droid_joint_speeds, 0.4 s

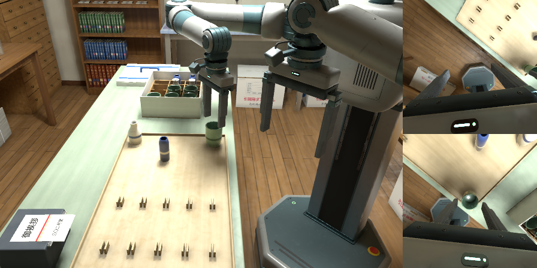R joints 91 63 -92 137 -91 89 86, 421 -293 108, 0 0 -100, -20 -98 0, 74. L joints 95 23 -73 104 -81 107 -97, 550 67 257, 0 0 -100, 0 -100 0, 128. Torso joints 655. Base. Camera 1094 366 632, -58 -62 -53, -73 68 0

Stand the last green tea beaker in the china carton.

[-0.16, -0.01, -0.06, -0.01, -0.19, -0.08, 0.00, 0.42, 0.00, 0.00, 0.00, 0.00, 0.00, 0.00, 0.00, 0.00, 0.000, 0.000, 0.000, 0.000]
